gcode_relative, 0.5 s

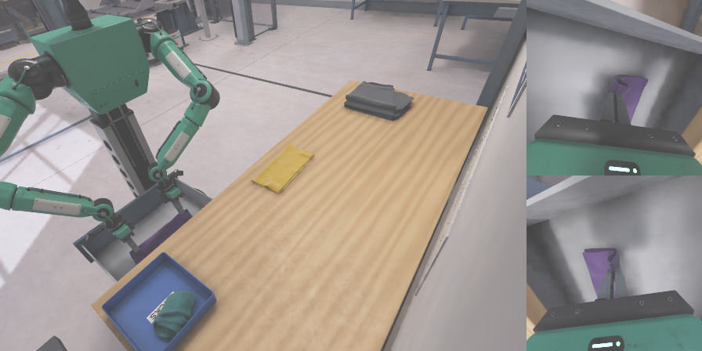R 460 -342 718, 33 3 -94, -94 -1 -33, 5. L 458 -108 718, 33 -2 -94, 94 1 33, 3. Base. Camera 1349 -467 1646, -52 53 -67, 77 63 -10

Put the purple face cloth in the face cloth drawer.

T1 G91 G1 X-21.2 Y0.5 Z-22.1 A-0.8 B3.8 C-0.4 S0.0
T2 G91 G1 X-20.4 Y-0.1 Z-22.7 A0.7 B3.4 C0.6 S0.0
